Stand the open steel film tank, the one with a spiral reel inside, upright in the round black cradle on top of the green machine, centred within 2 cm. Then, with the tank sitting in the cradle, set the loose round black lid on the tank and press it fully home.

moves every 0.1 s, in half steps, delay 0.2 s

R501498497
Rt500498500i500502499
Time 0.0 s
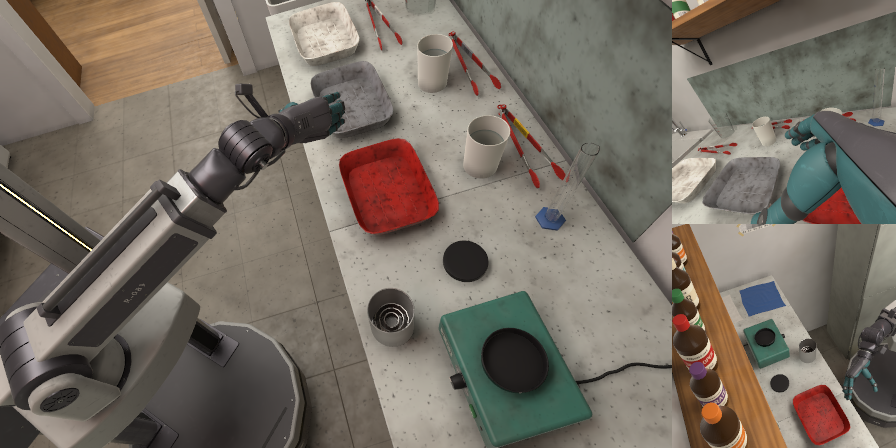C558 R469652414489558581599497515093t515490622i521603619m504605623r487605619l472601598e428634352

Rt500491498i500510495m500506497r500503499
Rt499483493i500519489m500511493r500507496l499506496
Rt500478487i500522484m500518488r500519488l498513490
Rt500482485i500519483m500517486r500520485l497519482
Ri500508490r500516487l497516482
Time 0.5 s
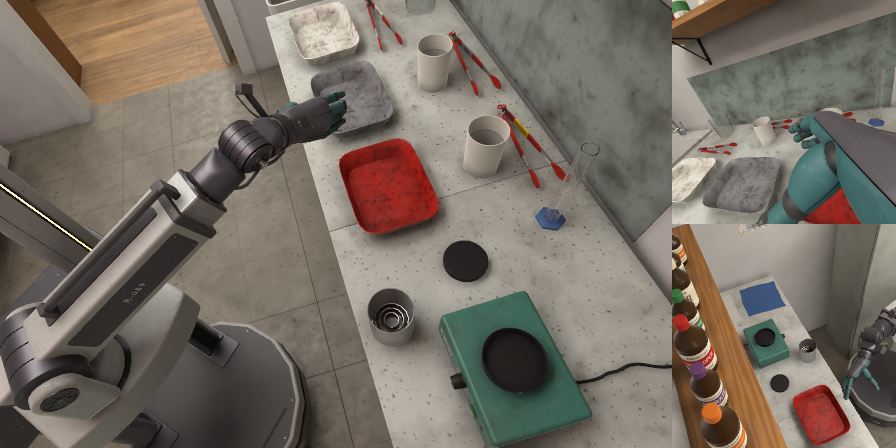C558 R469652414489558581599497515093t514477618i521618612m504613618r487611617l471605596e428634352

Ri500503496m500509492r500507493
Rr500505495
Ri500500501m500502499r500501499l501499501
R511496483500506500500t500503503i500496504m500495505r500494505l502496505
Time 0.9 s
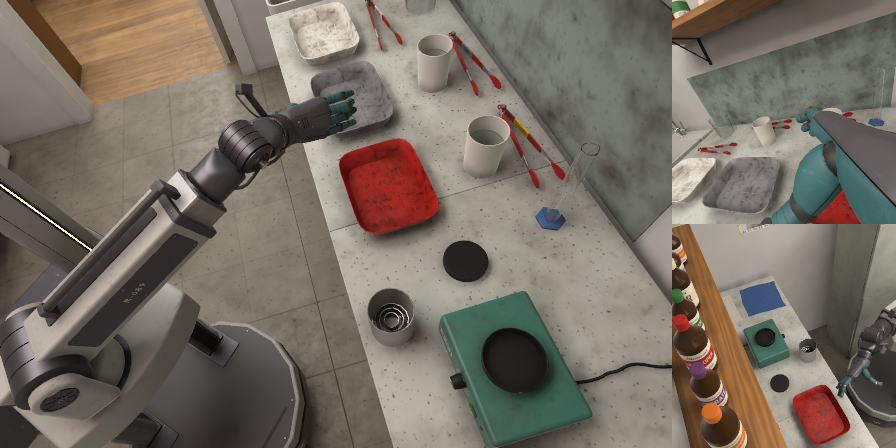C558 R469652414489558581599497515093t515463605i521630599m504630605r487630602l468624577e428634352

R526492464499514503500t500507505i500492507m500491508r500490509l503494508
R539490446496524505500t501509508i500490508m500489509r500489509l502493508
R548490432494532505500t500511508i500493505m500495504r500495504l502494507
R549492425494536505500t500505504i500494504m500496503r500497502l501497503
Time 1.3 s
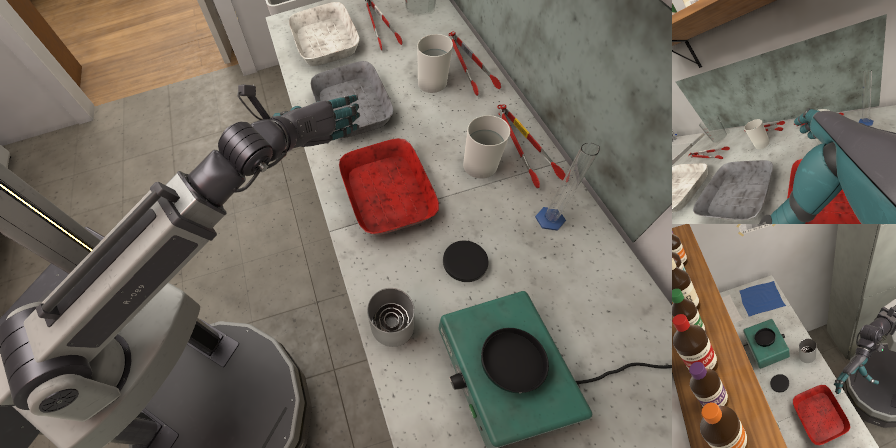C558 R472651410494558581600499508093t515467609i521625605m504624610r487623608l470619583e428634350

R544496425494536505500i500496503l501498502
R538502426493536508500t500503502i500499500m500499500l500499501
R535506428493538508500t501510505i500496502m500496501
R531510430492538506500t500499500i500499501m500499501
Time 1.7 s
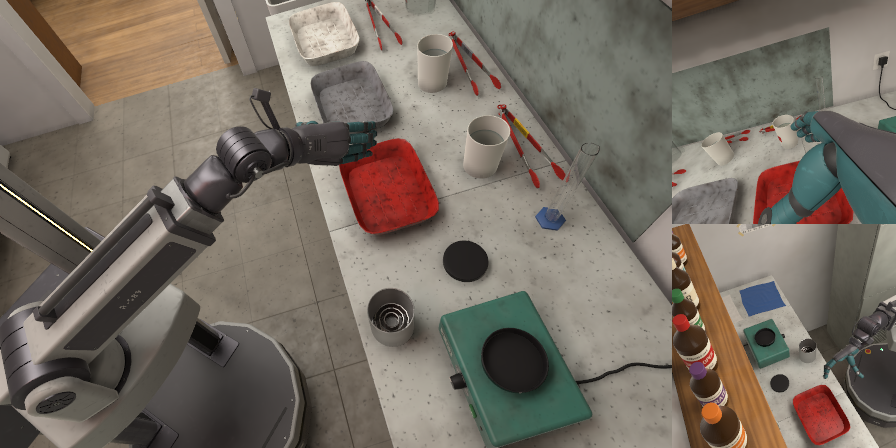C558 R483651394512562577598503482093t515474614i521617610m504619614r487619611l471614589e429630345

R525512431492538506500t500501501i500500501
R523516432492538506500t500509504i500496502m500497501
R521518433492538506500t500499499i499500500m501500500
R518522434492538506500t500496497i500501500m500501500
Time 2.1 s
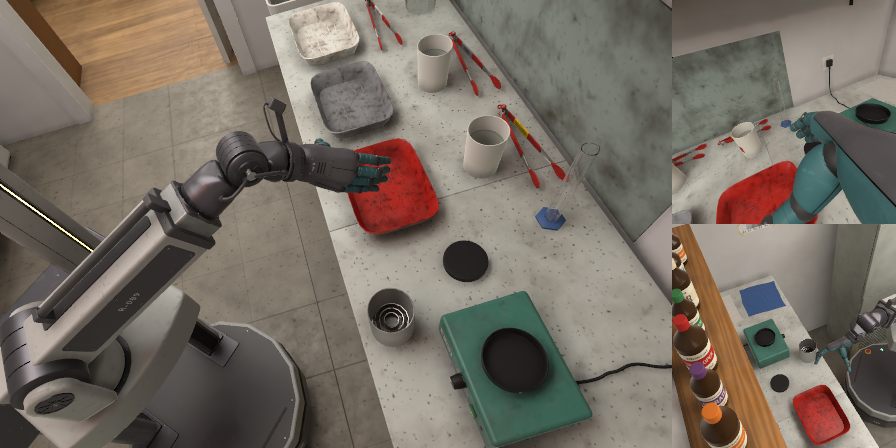C558 R490653379530567568589507455093t515478617i521616611m504618615r487619611l471614589e429629342

R515524434492538506500
R512524433492538506500
R511526434492538506500
R509530435493538508500
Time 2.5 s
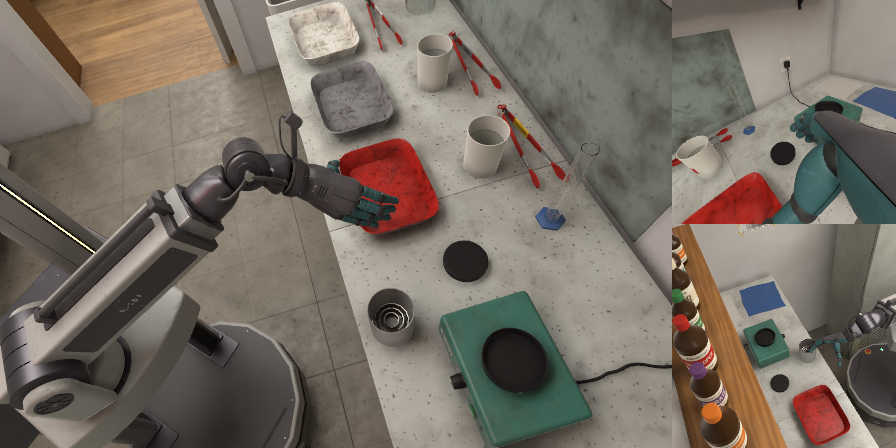C558 R494658364544572554572508431093t515477616i521617611m504618615r487619611l471614589e430631341

R507532435493538508500
R506534434492538506500
R504536435492536506500
R502538431493538508500
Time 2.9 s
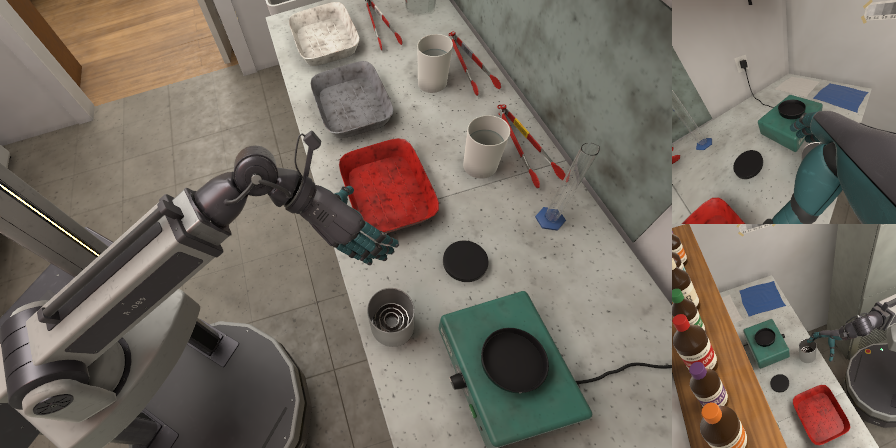C558 R496665349553577537550507414093t515477615i521617611m504618615r487619611l471614589e432634341

R502540429493538508500
R499546428493538508500
R497550425493538508500
R497546429492534506500
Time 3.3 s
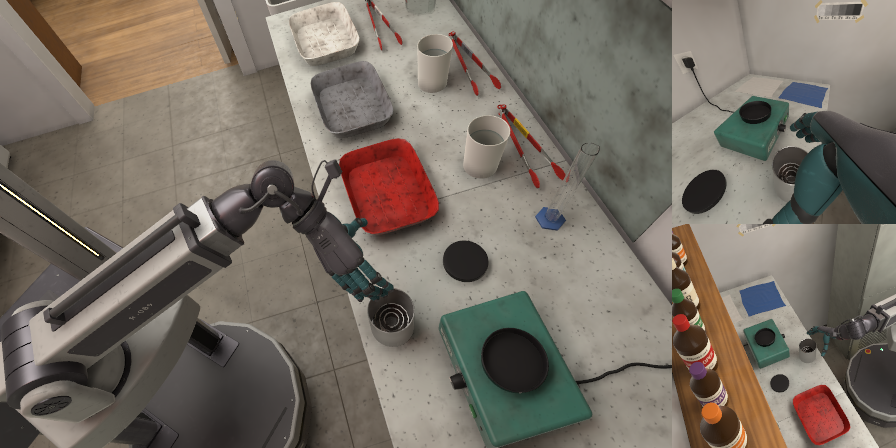C558 R497674334556581517524504403093t515477615i521617611m504618615r487619611l471614589e437639340

R495540439494526505500
R497526459496516505500
R498512483
R500502496
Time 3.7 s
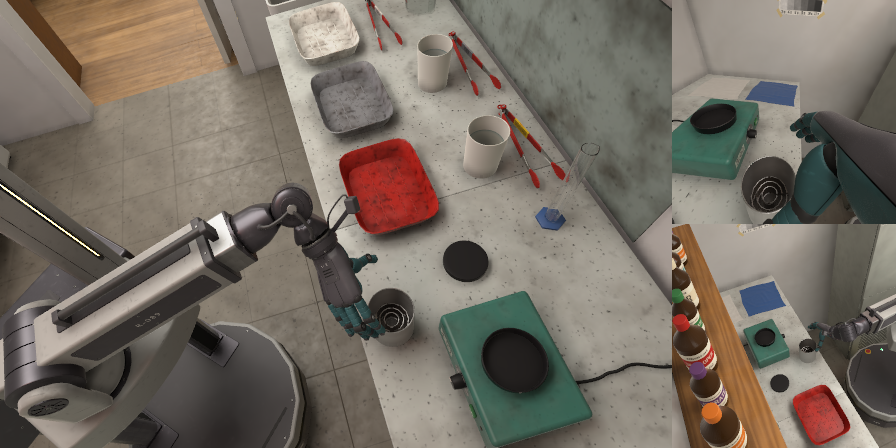C558 R496683320555583501502501400093t515477615i521617611m504618615r487619611l471614589e442647336

hold
hold
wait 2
R502500495
hold
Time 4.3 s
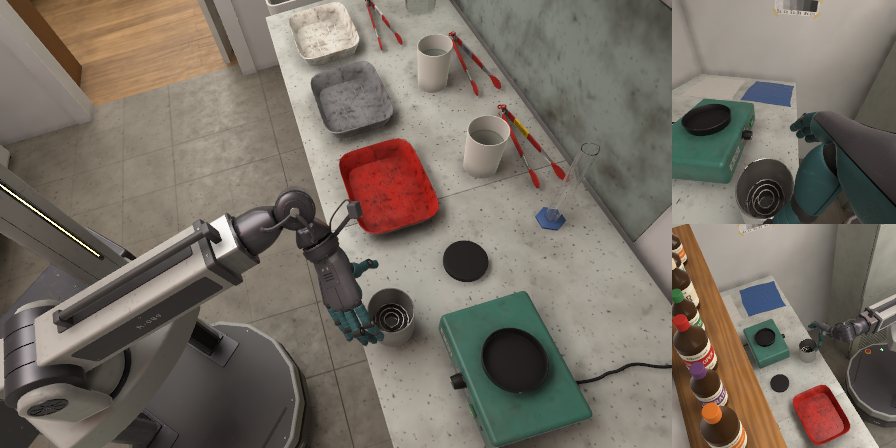C558 R496684319555584500500500400093t515477615i521617611m504618615r487619611l471614589e443648336

hold
R501504497i500498501m500499500
R508524498500502500500t500504501i500496502m500496502r500496503l500496503
R517546498t500506503i500496502m500498501
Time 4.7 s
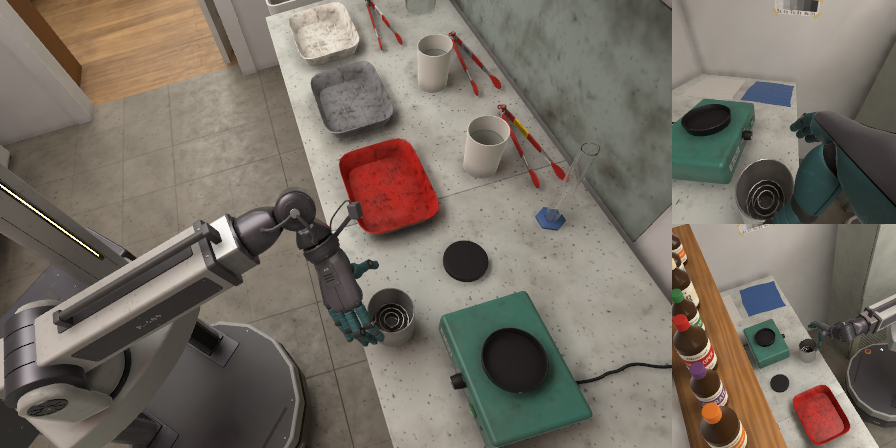C558 R496684318555584500500500400093t515477615i521617611m504618615r487619611l471614589e443648335

R523562497t500501501i500499501r500499501l500499501
R524566499502500499500t500502501r500499501l500500501
R520556499t500511503i500496502m500497501r500499500
R514542497t500499499i500499500m500500501
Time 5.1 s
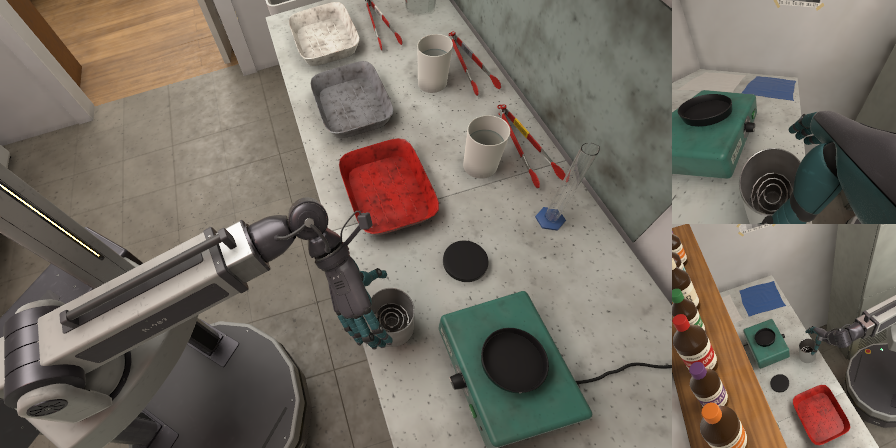C558 R500695319555584499499500400093t515480617i521613613m504616616r487616613l471611591e446655336

R508522498501500502500t500501500i500498501m500499500
Rt500495498i500502499m500500501
R501500497
hold
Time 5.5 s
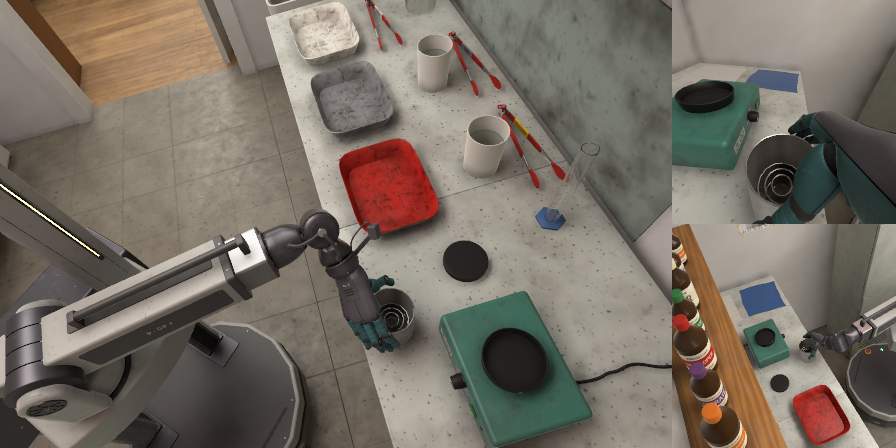C558 R502703319555584500499500400093t515483618i521611614m504614617r487614614l471610592e449663336

Rt500500501i500499501m500499501l500498501
Rt500504503i500495503m500495503r500497503l500495504
Rt500508504i500492505m500492504r500493505l500493505
Rt500511504i500490505m500490504r500490505l500492506
Rt500509502i500490504m500489502r500489503l501492505
Ri500490503m500489501r500489501l501492504
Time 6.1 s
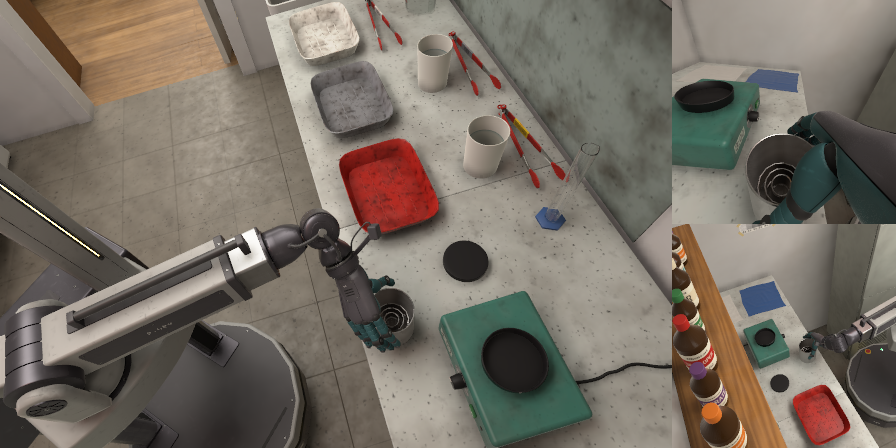C558 R502703319555584500499500400093t515485620i521608616m504610621r488612616l471606596e449663336

Rt500503500i500503499m500494500r500494500l500493503
Rt500493498m500494500r500495500l500498501
Rt500510502i500497501r500499500
Rt501529502i499485504m500492501
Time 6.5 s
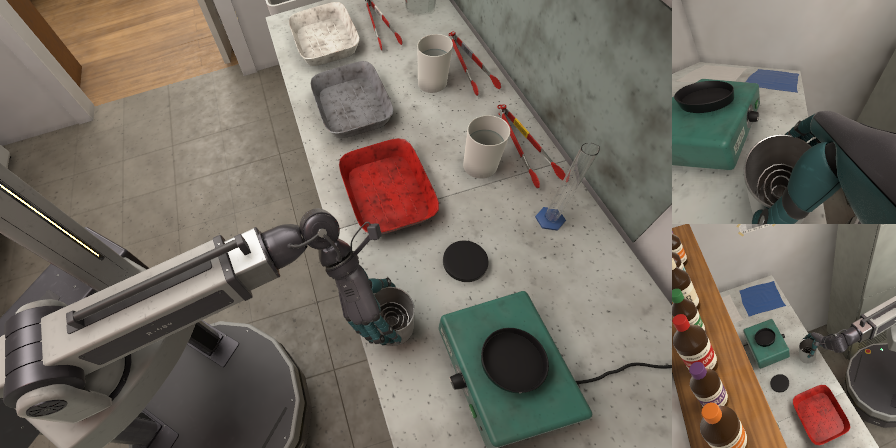C558 R502703319555584500499500400091t515493622i521601620m504597623r488598619l472595601e449663336

Rt502544499i499478504m500489501
Rm500487500
R501496497t502544497i499476504m500482499r500497500l500498501
R501480497r500495500l500496502
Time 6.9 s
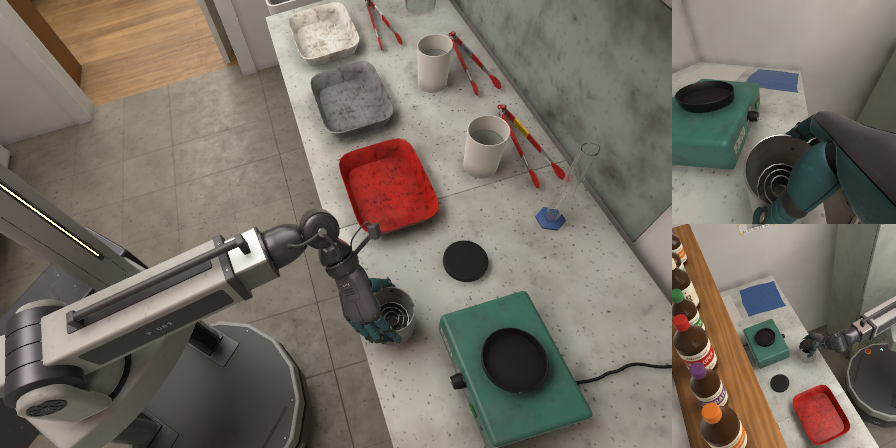C558 R502703319555584500499500400087t515496623i521601620m504595623r488597619l472596601e449663336

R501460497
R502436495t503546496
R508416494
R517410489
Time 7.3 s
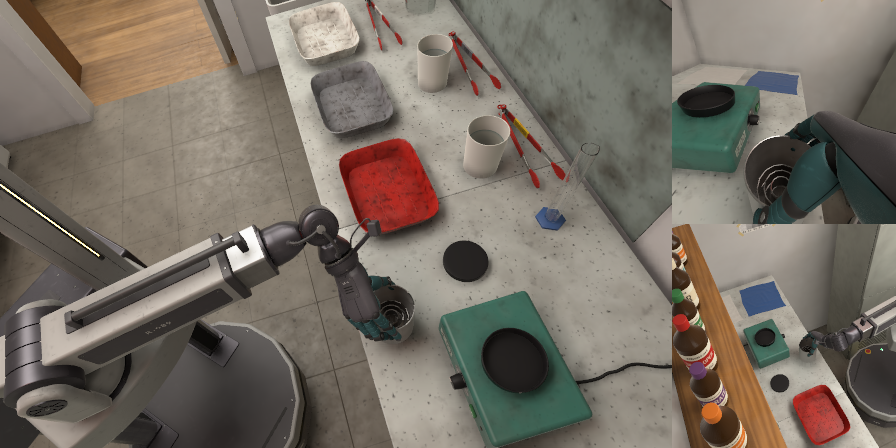C558 R502698319554584500499500400086t514495623i521599620m503594623r488593619l472593603e449659336

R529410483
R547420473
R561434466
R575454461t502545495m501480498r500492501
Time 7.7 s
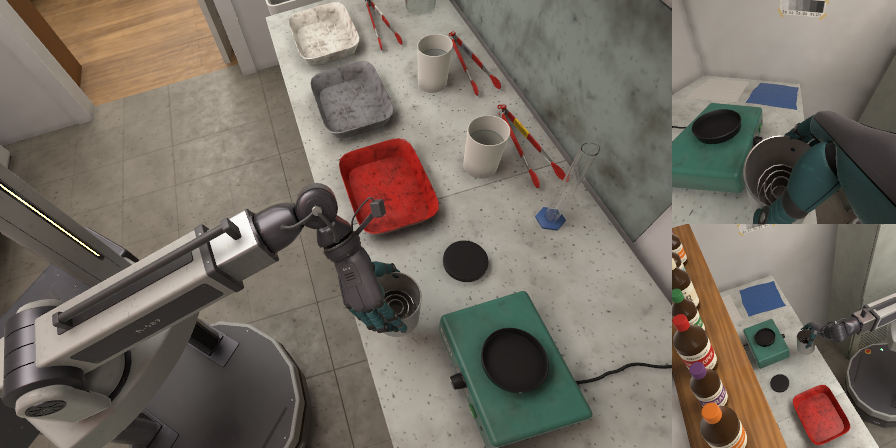C558 R506679317554584500499500400086t514495623i521599620m503594623r488593619l472592603e453644335

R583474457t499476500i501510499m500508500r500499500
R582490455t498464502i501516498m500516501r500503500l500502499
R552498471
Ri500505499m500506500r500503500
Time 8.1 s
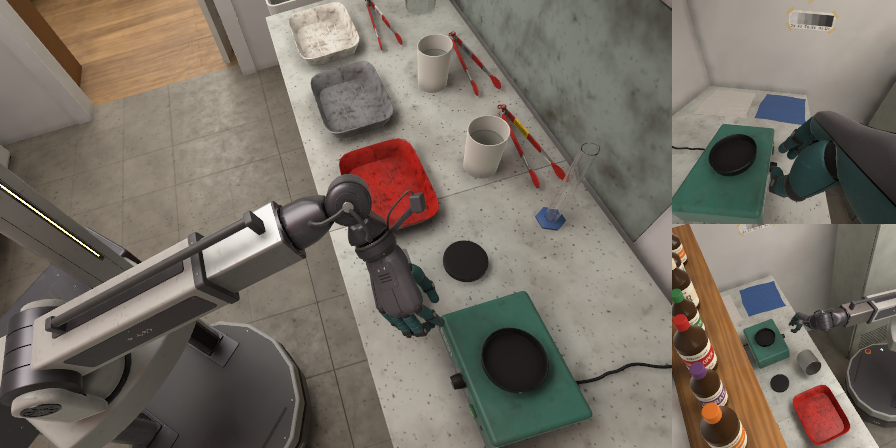C558 R522668309554584500499501400032t516533621i520580624m504579622r488588620l472592603e468634329

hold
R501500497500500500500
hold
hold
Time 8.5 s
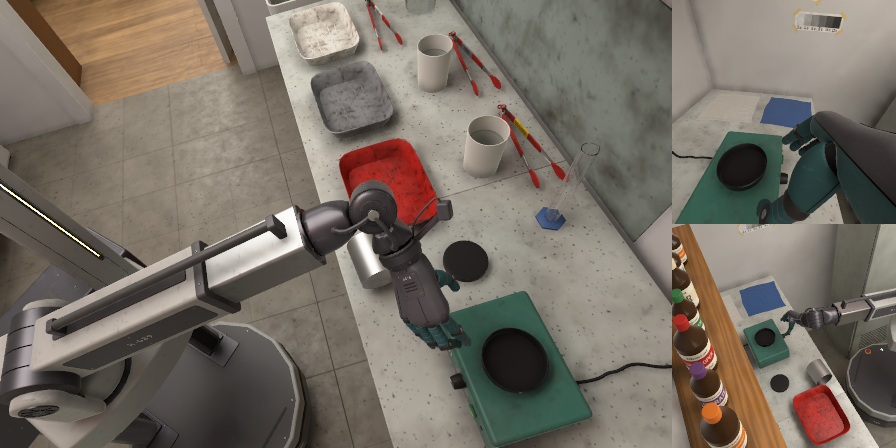C558 R528668306554584500499500400076t515502622i521593622m504594623r488594620l472594602e474634327

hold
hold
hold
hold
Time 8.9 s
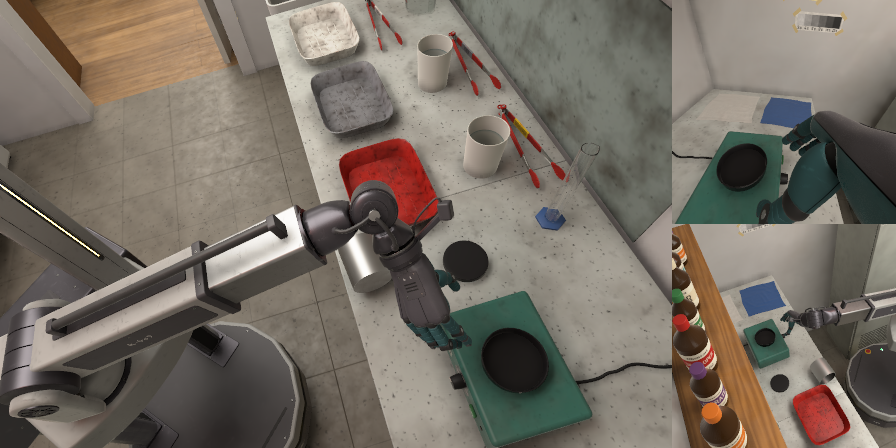C558 R529668306554584500499500400076t515502622i521593622m504594623r488594620l472594602e475633327

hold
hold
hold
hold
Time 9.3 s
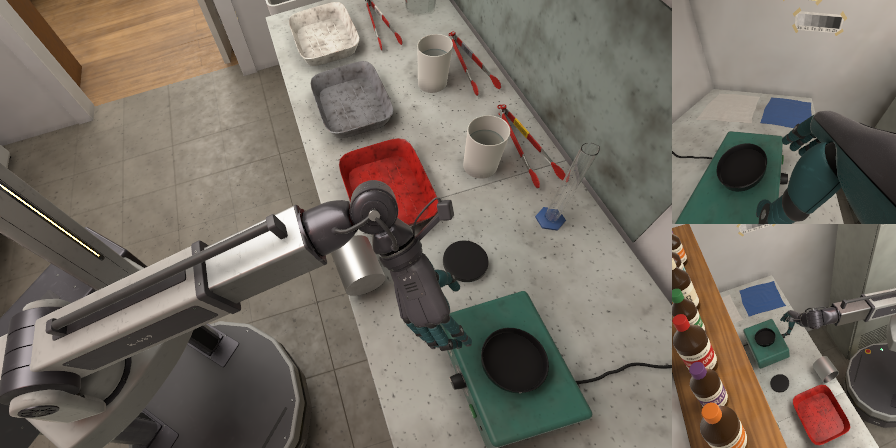C558 R528668306554584500499500400076t515502622i521593622m504594623r488594620l472594602e475634327

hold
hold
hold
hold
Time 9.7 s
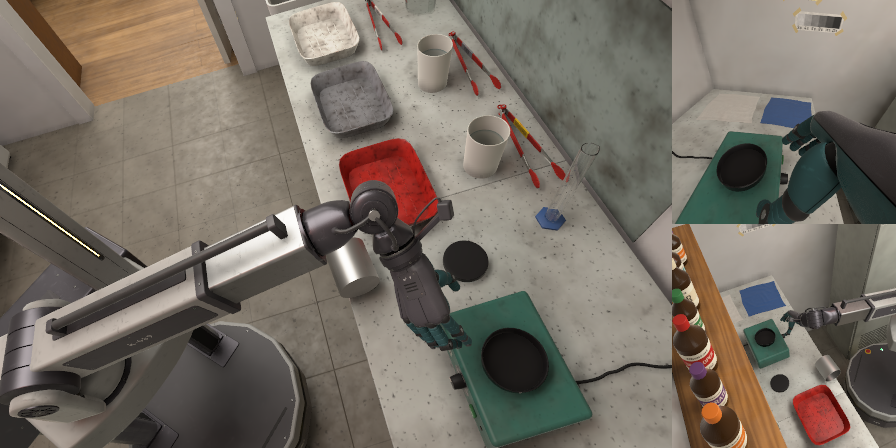C558 R529668306554584500499500400076t515502622i521593622m504594623r488594620l472594602e475634327

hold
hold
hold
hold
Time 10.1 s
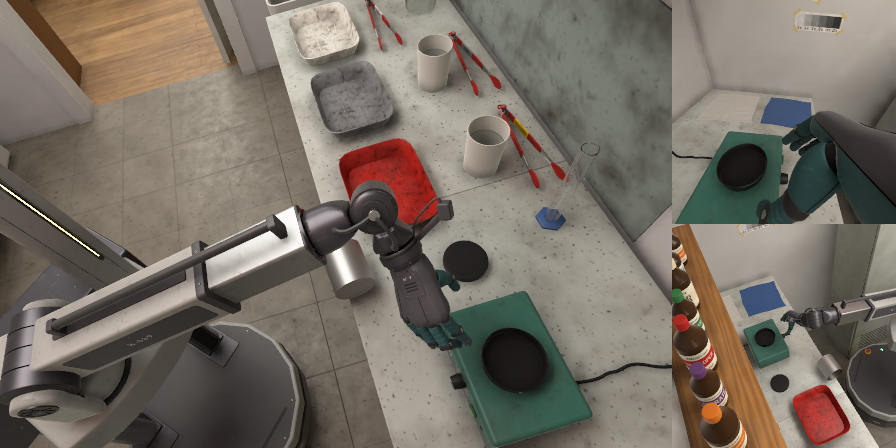C558 R529668306554584500499500400076t515502622i521593622m504594623r488594620l472594602e475634327

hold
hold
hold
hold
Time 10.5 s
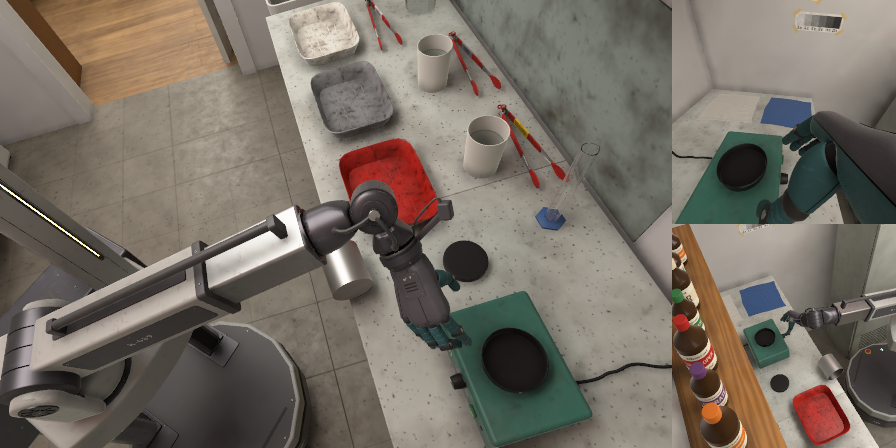C558 R529668306554584500499500400076t515502622i521593622m504594623r488594620l472594602e475634327

R487502514497488506500
R473506530490478512500t500496500i500504499m500504500r500504500l500503499
R468510535487472514500t500493500i500507498m500507500r500507500l500505498
R470510534486470516500t500490500i500509498m500510500r500510500l500507497
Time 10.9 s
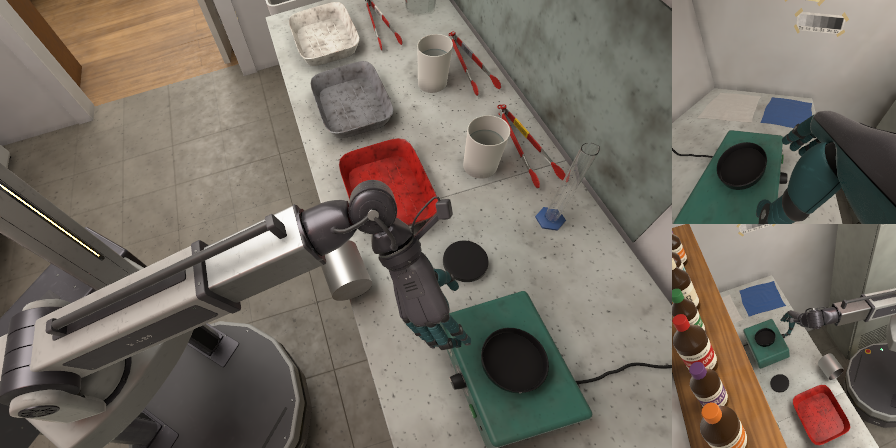C558 R527668307552585501503499400076t515502622i521593622m504594623r488594620l472594602e473634328

R471510531486470516500t500489499i500509497m500510499r500508499
R474510532488470515500t500489496i500510495m500511496r500511496l500506496
R475510531488470515500t500489495i500513493m500511494r500511494l500509493
R475510529486470516500t500489495i500508494m500511493r500512493l499512491
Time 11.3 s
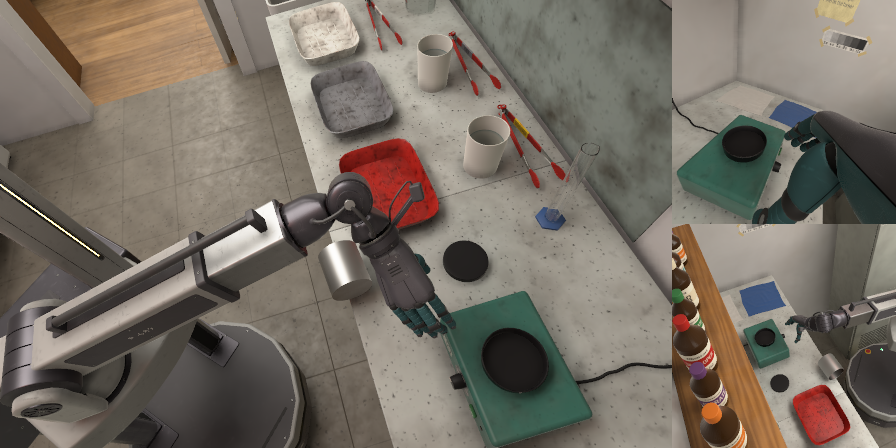C558 R520671315542591502525490404093t515492622i521603619m504604623r487604620l472600599e465635332

R476510528486470516500t500490496i500509493m500510493r500507495l500509493
R477510525488470515500i500508494m500506496r500506495l500505495
R477510525488470515500t500496498i500504496r500504497l500503497
R478510527488470515500t500498499i500501499
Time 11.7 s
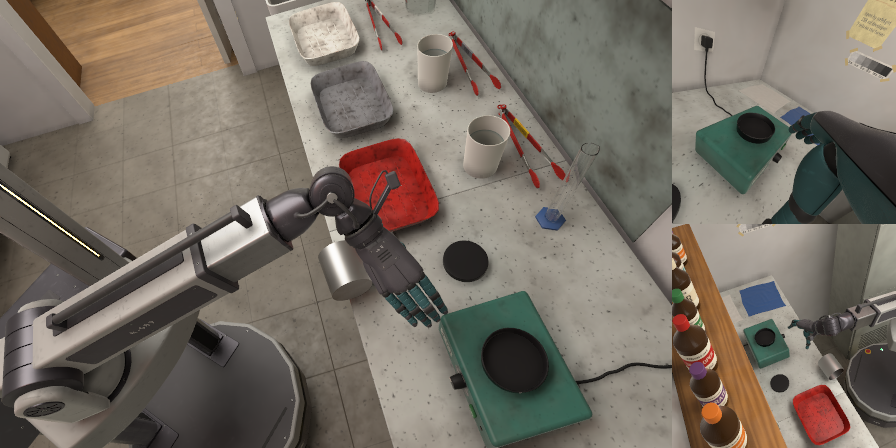C558 R514673322531595500548484414093t515478616i521615612m504618615r487617612l471612590e459637335

R478510527488470515500i500499500
R477510525488470515500
R477512525486470516500
R480512526486472516500
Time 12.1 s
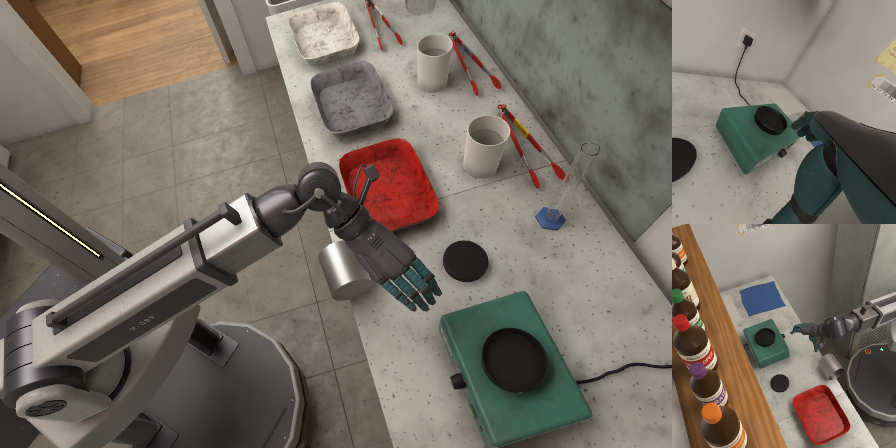C558 R508676329520598495568483429093t515474615i521619609m504620613r487621609l471615588e454637338

R480512526488472515500
R478512527488470515500
R477512525488470515500
R479512524488470515500
